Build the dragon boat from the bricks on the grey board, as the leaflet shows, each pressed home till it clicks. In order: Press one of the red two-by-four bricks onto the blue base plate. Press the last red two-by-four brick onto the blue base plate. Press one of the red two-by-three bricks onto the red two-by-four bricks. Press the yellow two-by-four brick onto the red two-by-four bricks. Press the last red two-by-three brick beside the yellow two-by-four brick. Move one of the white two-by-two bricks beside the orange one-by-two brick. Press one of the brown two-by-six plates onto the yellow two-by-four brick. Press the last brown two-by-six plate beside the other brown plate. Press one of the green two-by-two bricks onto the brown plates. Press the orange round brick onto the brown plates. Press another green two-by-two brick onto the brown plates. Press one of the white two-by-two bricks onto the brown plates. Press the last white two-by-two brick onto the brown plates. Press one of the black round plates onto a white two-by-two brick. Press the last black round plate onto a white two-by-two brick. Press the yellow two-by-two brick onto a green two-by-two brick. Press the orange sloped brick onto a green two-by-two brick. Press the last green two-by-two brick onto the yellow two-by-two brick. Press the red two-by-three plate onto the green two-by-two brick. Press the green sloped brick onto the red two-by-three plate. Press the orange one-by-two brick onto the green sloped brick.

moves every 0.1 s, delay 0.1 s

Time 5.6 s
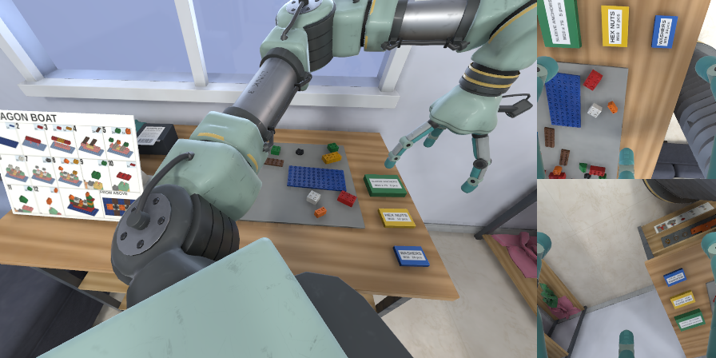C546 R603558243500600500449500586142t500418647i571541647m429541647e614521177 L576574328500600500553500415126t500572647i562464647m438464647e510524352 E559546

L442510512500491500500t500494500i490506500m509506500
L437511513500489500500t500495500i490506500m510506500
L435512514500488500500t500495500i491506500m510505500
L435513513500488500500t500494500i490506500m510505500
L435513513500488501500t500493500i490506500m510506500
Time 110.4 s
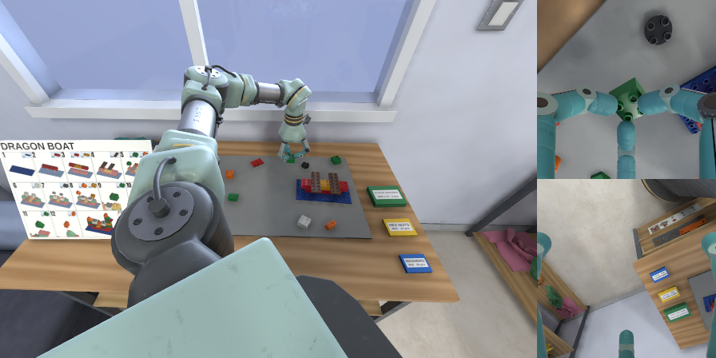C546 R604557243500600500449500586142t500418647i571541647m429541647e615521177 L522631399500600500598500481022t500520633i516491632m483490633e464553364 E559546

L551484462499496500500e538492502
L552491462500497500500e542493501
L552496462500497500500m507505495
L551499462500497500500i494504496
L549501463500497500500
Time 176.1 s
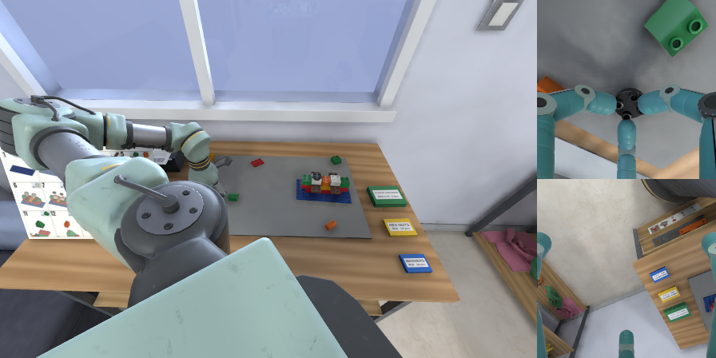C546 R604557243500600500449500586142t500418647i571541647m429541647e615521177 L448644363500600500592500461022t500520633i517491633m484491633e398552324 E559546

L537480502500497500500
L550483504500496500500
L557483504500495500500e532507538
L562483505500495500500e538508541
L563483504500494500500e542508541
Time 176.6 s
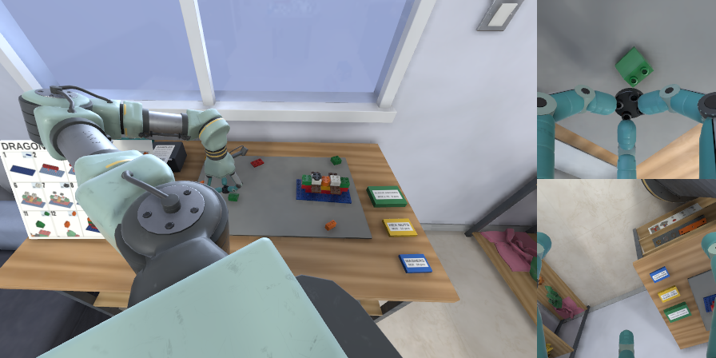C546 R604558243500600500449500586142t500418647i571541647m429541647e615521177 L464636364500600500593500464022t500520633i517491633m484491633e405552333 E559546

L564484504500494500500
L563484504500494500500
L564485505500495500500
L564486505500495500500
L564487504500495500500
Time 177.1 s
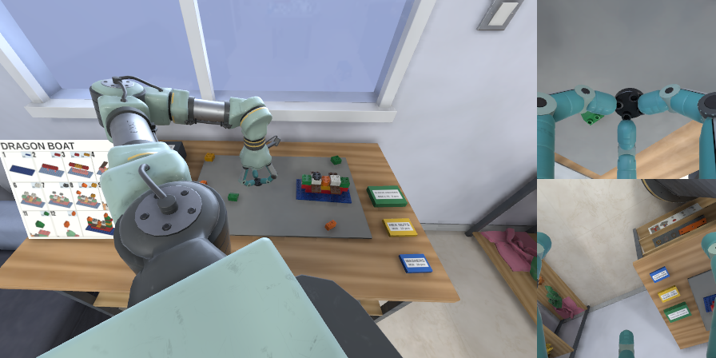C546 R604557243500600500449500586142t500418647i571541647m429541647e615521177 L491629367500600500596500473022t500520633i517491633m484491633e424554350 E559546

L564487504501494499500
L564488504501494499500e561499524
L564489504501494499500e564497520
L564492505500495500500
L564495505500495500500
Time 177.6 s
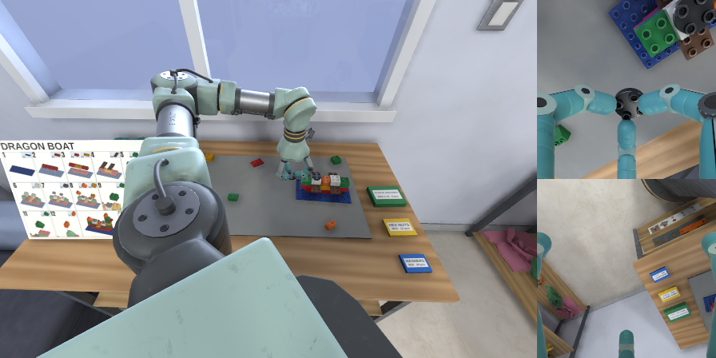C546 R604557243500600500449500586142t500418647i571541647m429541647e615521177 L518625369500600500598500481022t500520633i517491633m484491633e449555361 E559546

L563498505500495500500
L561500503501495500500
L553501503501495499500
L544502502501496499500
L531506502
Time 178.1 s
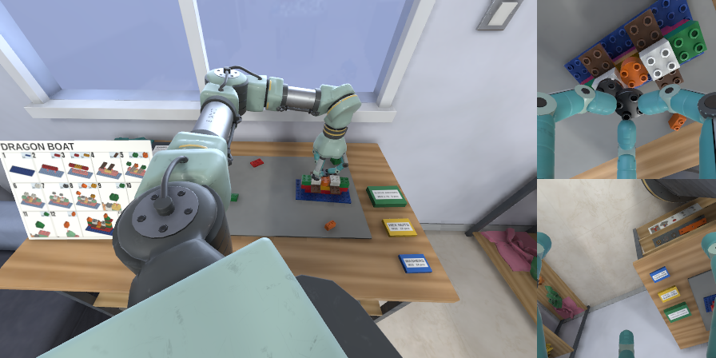C546 R604558243500600500449500586142t500418647i571541647m429541647e615521177 L547624372500600500599500489022t500520633i517491633m484491633e478555364 E559546

L520509500
hold
L503503499
Li492505495
hold
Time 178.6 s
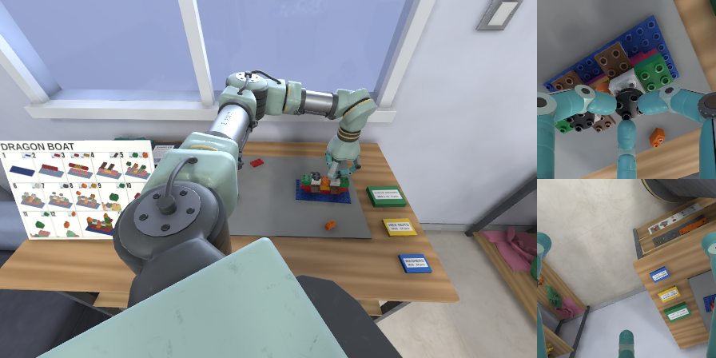C546 R604558243500600500449500586142t500418647i571541647m429541647e615521177 L554627372500600500600500490022t500520633i517491633m484491633e484557363 E559546

hold
L499502499500497501500
L499505500499495501500
hold
hold
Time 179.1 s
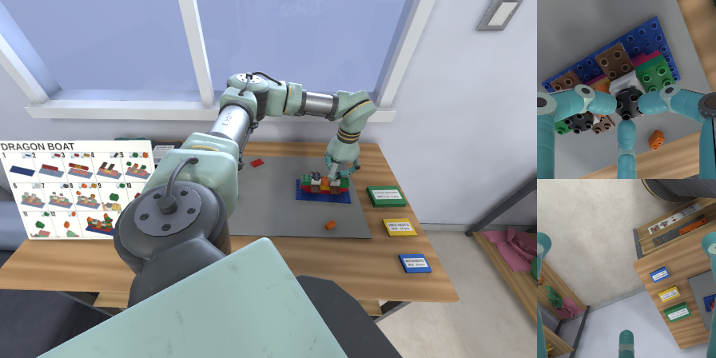C546 R604558243500600500449500586142t500418647i571541647m429541647e615521177 L553629373499600499600501494022t500520633i517491633m484491633e485558363 E559546

L500499499
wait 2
L499499498
L499500498501500500500
L499501498
L500501499
hold
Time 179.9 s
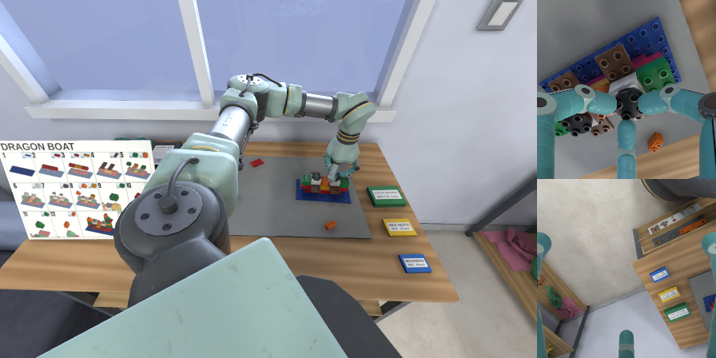C546 R604558243500600500449500586142t500418647i571541647m429541647e615521177 L553630373499600500600501495022t500520633i517491633m484491633e485558363 E559546

L501500499
L500499499
L499499500
L498499499
hold
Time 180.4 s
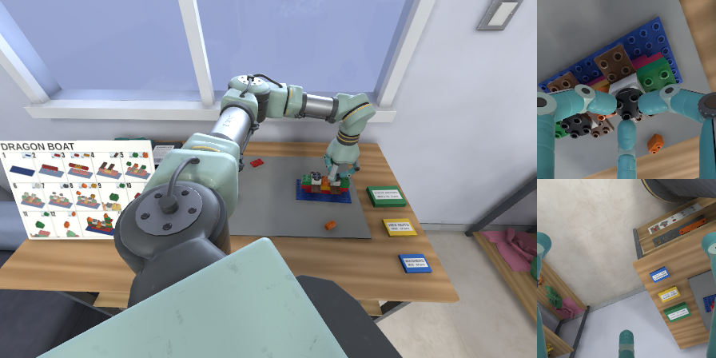C546 R604558243500600500449500586142t500418647i571541647m429541647e615521177 L554630373499600500600501495022t500520633i517491633m484491633e485558363 E559546

L498499497
L499499497
L500499498
L501500499
L500502499
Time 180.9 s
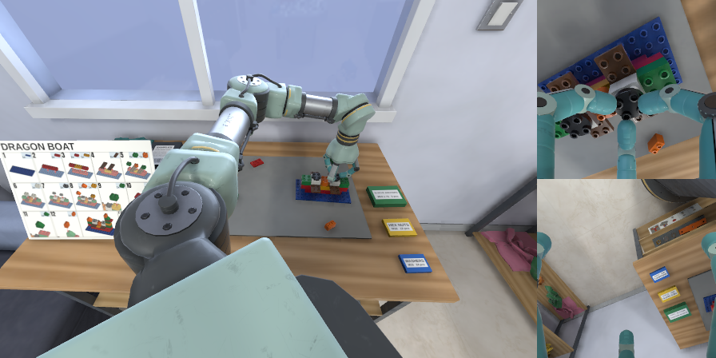C546 R604558243500600500449500586142t500418647i571541647m429541647e615521177 L553630373499600500600501495022t500520633i517491633m484491632e485559363 E559546

L500505499
L499507499
L499509499
L499511499t500496499i492506495m507505496
L499511499
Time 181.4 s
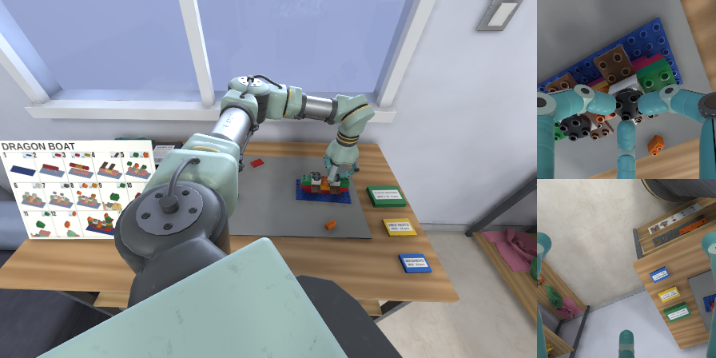C546 R604558243500600500449500586142t500418647i571541647m429541647e615521177 L554632373500600500600500495022t500520632i517490632m484491632e485559364 E559546

hold
Lt500494497i492504497
L499507499
L499504499
L499500499
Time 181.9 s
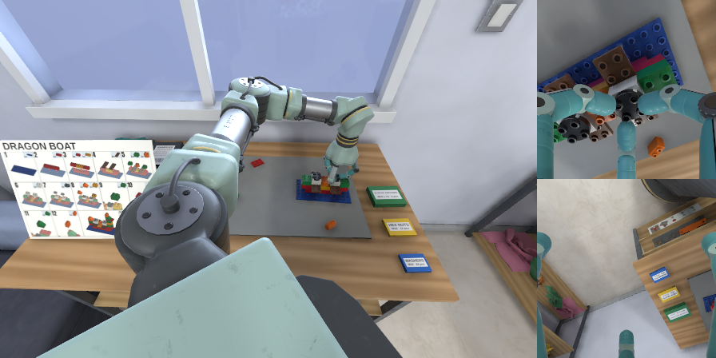C546 R604558243500600500449500586142t500418647i571541647m429541647e615521178 L554632373500600500600500495023t500520632i517490631m484491631e486560364 E559546

L499498499
hold
L499498499
hold
hold
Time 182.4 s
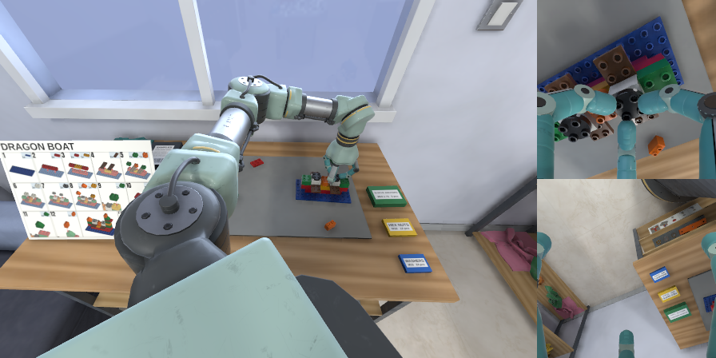C546 R604558243500600500449500586142t500418647i571541647m429541647e615521177 L553632373499600500600501495022t500520633i517491632m484491632e485559363 E559546

L500498499t500497498i496502498m504502498
L500497499t500500499i499500500m501500500
Lt500502500i501499500m499499500
L499496499t500503500i503498500m497498500
L498490499t500504500i504498500m496498500
L495485501t500504500i505497500m495497500
L487483504
L476486508m497498500
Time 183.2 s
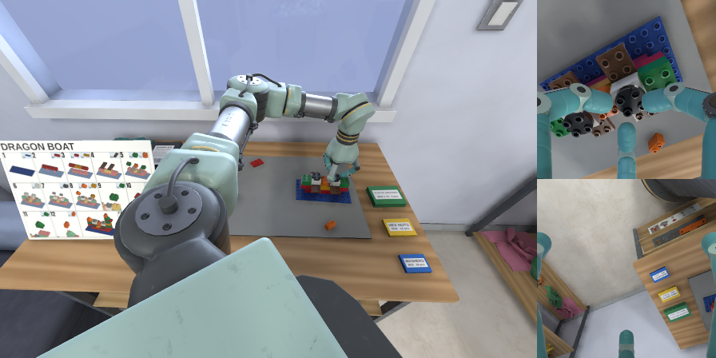C546 R604558243500600500449500586142t500418647i571541647m429541647e615521177 L553629373499600500600501495030t500525633i520489632m481489632e484558363 E559546

L462491512500501500500
L451495517
L443497520500502500500
L440498522500502500500
L438499522500502500500
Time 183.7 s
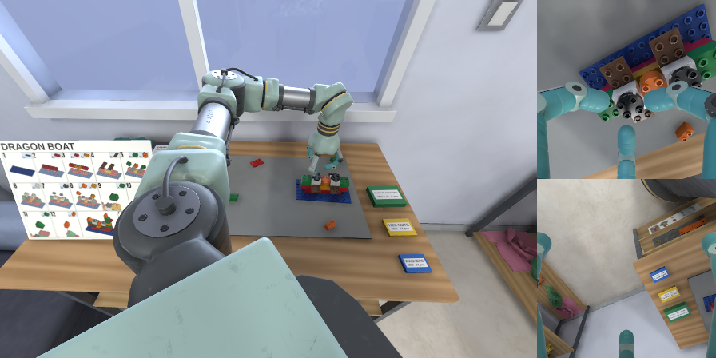C546 R604557243500600500449500586142t500418647i571541647m429541647e615521177 L535626380499600500600501493035t500526633i522487632m478487632e464555364 E559546

L438500522500502500500
L438502522500502500500
L438503522500502500500
L438503523500502500500
L438504523500503500500
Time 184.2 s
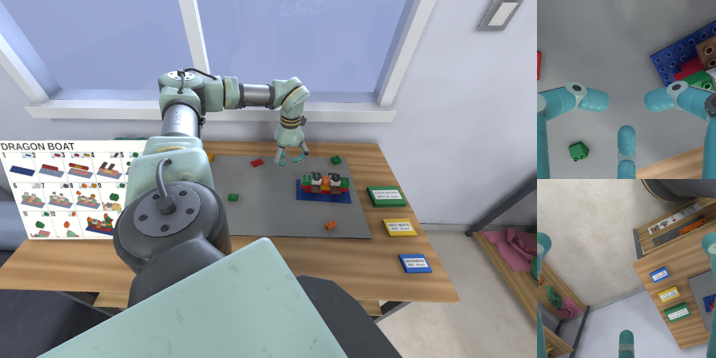C546 R604558243500600500449500586142t500418647i571541647m429541647e615521177 L511627389500600500600500490035t500526633i522487632m478487632e448555360 E559546

L437504523
L438505522500502501500
L438505522500502501500
L438506522500502500500
L438507522501502500500
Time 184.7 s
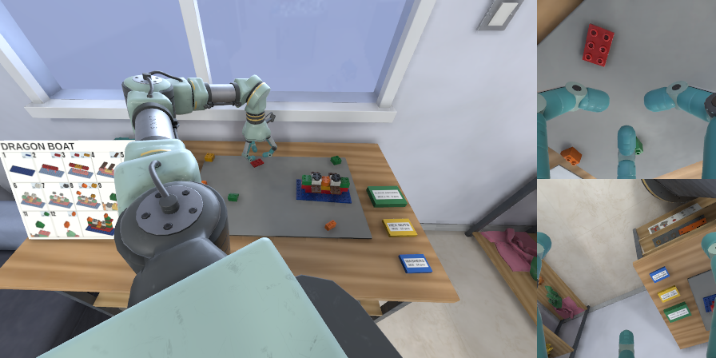C546 R604558243500600500449500586142t500418647i571541647m429541647e615521177 L482630400499600499599501487035t500526633i522487632m478487632e430555353 E559546

L438507522501502500500
L438508522501502500500
L439508522500502500500
Re500500501 L439509522500502500500e498505498
L442508521500502500500
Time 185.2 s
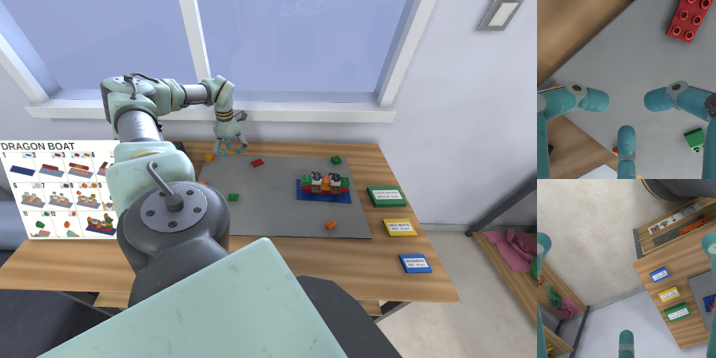C546 R604558243500600500449500586142t500418647i571541647m429541647e615521177 L458633409500600500599500484035t500526633i522487632m478487632e425554350 E559546

L448508519501502500500
L456509516
L468514511501502501500
L479519507
L489521503
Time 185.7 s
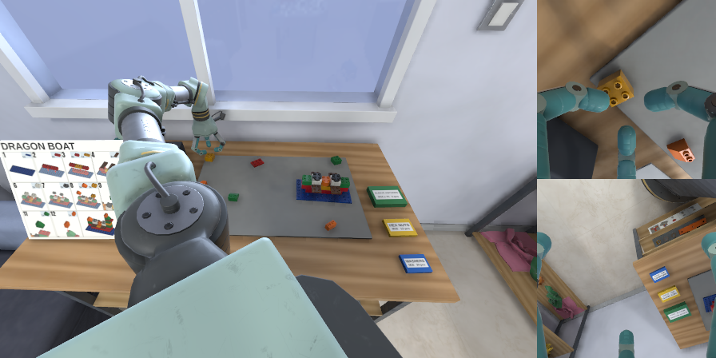C546 R604557243500600500449500586142t500418647i571541647m429541647e615521177 L437638417500600499598500481035t500526633i522487632m478487632e427556351 E559546

L495518501
L498511499
hold
hold
hold
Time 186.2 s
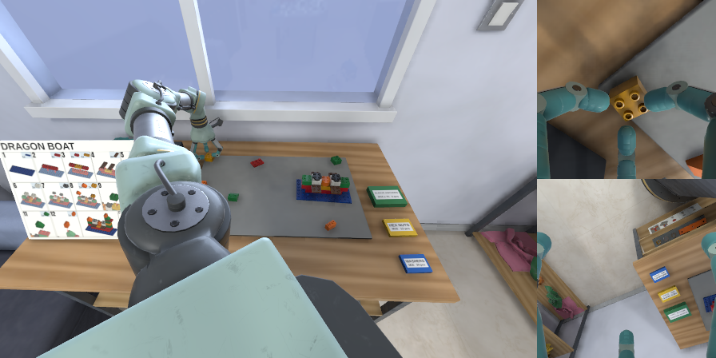C546 R604558242500600500449500586142t500418647i571541647m429541647e615521176 L434646418499600500598500480035t500526633i522487632m478487632e432558354 E559546

Lt500494500i497502500m503502500
Lt500493500i496502500m504502500
Li496502500m504502500
Lt500496499i496502500m504502500
Lt500497500i496502500m504502500
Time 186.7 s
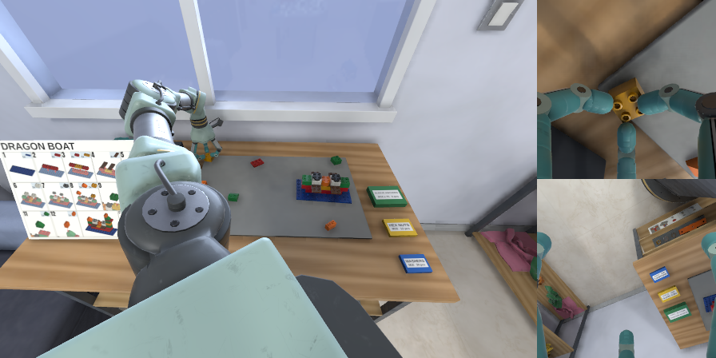C546 R604557243500600500449500586142t500418647i571541647m429541647e615521176 L434646418499600500598501481026t500520633i519489632m481489632e432558354 E559546

Lt500497500i496502500m504502500
Lt500502500i499500500m501500500
Lt500500498i497502498m503502498
Lt500498497i494503496m506503496
Lt500495497i493504495m507504495
L500497498
L501489498
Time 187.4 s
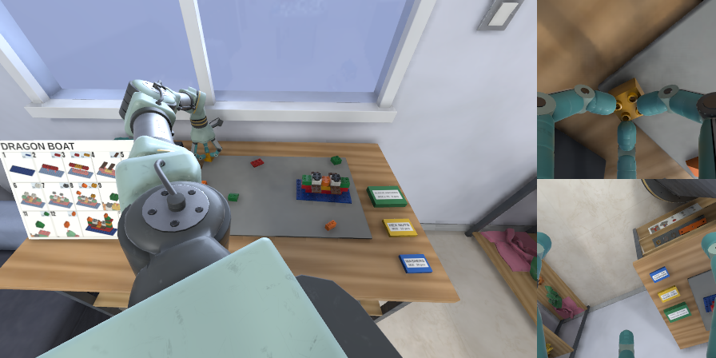C546 R604557243500600500449500586142t500418647i571541647m429541647e615521177 L434646418499600500598501481022t500519632i517491632m483491633e432558354 E559546

L502479498
L506472496
L511471494
L524476489
L537481485500499500500
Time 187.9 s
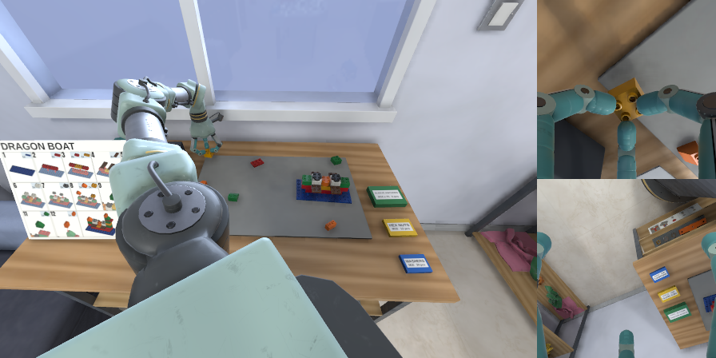C546 R604557242500600500449500586142t500418647i571541647m429541647e615521176 L437637417500600500598500481022t500519632i517491632m483491632e426555351 E559546

L550484480
L558485478500498500500
L561485476
L562485476
L562486475500499499500
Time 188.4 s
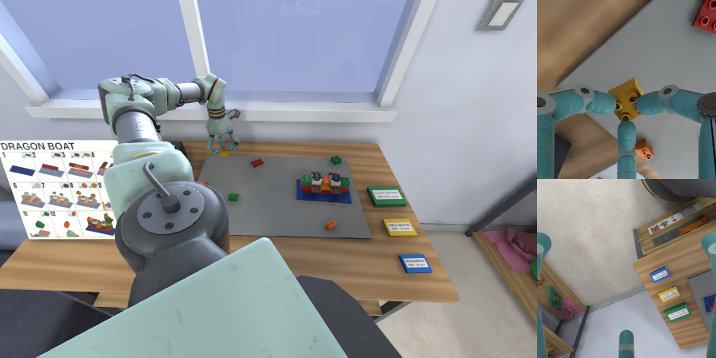C546 R604558243500600500449500586142t500418647i571541647m429541647e615521177 L457632410499600500598501482022t500519632i517491632m483491632e425554350 E559546

L563486476500498499500
L563487476
L563487476499498500500
L563488475
L563488476
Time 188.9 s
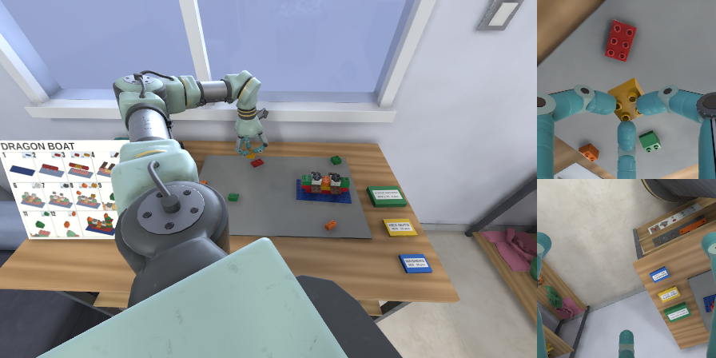C546 R604558243500600500449500586142t500418647i571541647m429541647e615521177 L486626400500600500599500485022t500519632i517491632m483491632e434555355 E559546

Re500500503 L563489476500499500500e539498516
L563489476500498499500
L563489475
L563490475
L563492475500499500500
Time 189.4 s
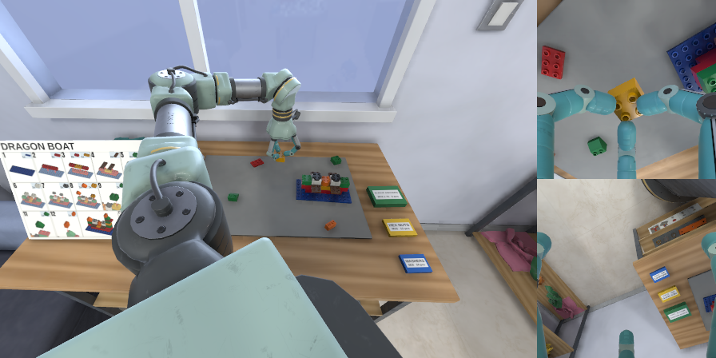C546 R604557243500600500449500586142t500418647i571541647m429541647e615521177 L510623391500600500599500487022t500519632i517491632m483491632e447554360 E559546

L563493475500499500500
L563495475500498500500
L563497475
L562499476
L560500477500499499500
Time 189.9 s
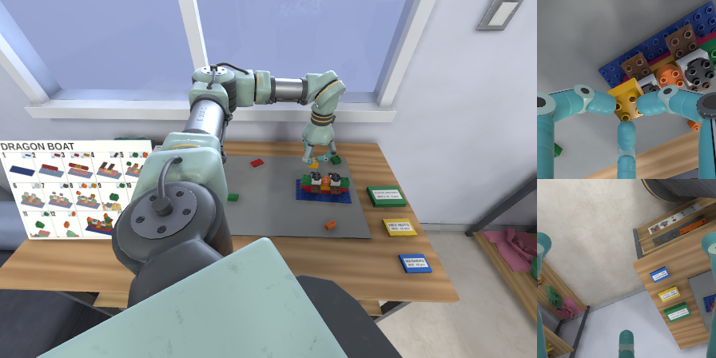C546 R604558243500600500449500586142t500418647i571541647m429541647e615521177 L540620380500600500599500489022t500519632i517491632m483491632e474554364 E559546

L553500479
L545502482501498499500
L532505487501499500500
L520508491
L509507495
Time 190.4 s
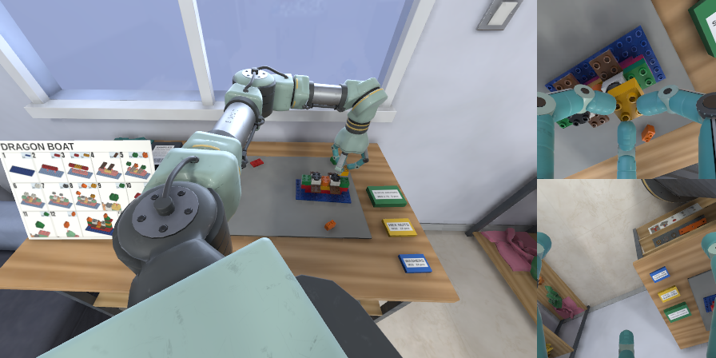C546 R604558243500600500449500586142t500418647i571541647m429541647e615521177 L560622373500600500600500490022t500519632i517491632m483491632e491555362 E559546

hold
hold
hold
hold
L500501499499499499500
L501505499
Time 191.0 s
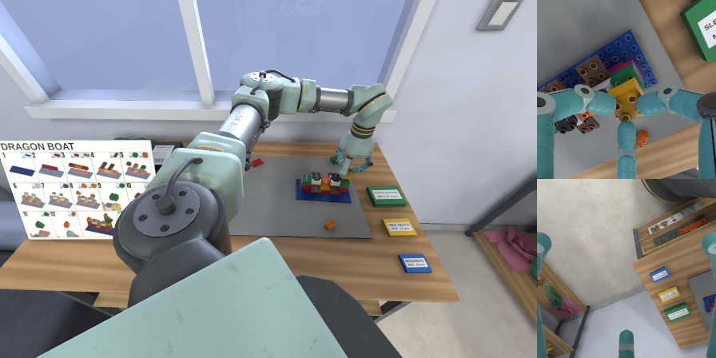C546 R604557243500600500449500586142t500418647i571541647m429541647e615521177 L562624372500600500600500490022t500519632i517491632m483491632e492556362 E559546

L500507499
L499507499499500500500
L498504499
hold
hold
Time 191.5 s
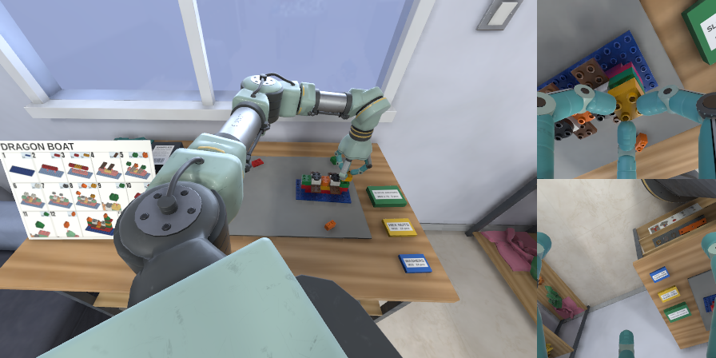C546 R604557243500600500449500586142t500418647i571541647m429541647e615521177 L562627372500600498600500491022t500519632i517491632m483491632e492558362 E559546

hold
L499500499501500500500
L499501499501500501500
L499503499
L500503498
hold
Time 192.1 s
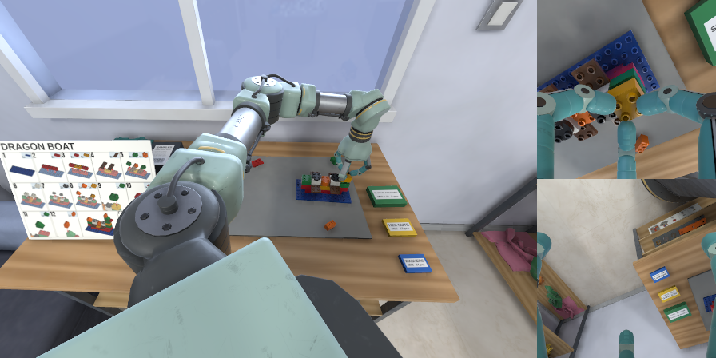C546 R604557243500600500449500586142t500418647i571541647m429541647e615521177 L562628372499600499600501491022t500519632i517491632m483491632e493559362 E559546

hold
L500499500
L499499500
hold
L498499498
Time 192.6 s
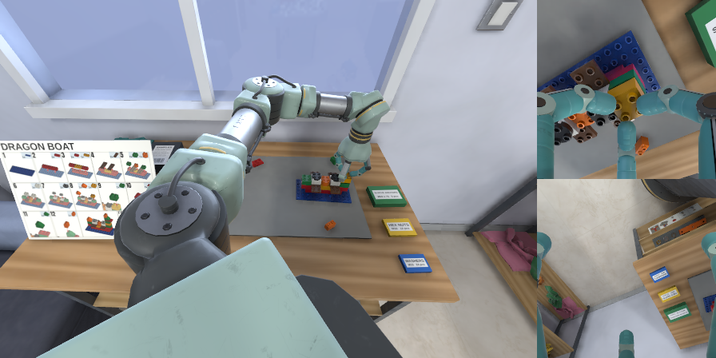C546 R604557243500600500449500586142t500418647i571541647m429541647e615521177 L562629372499600499600500491022t500519632i517491632m483491632e493559362 E559546

hold
L499499497
L500499498
L501500499
L500503499
L499506499
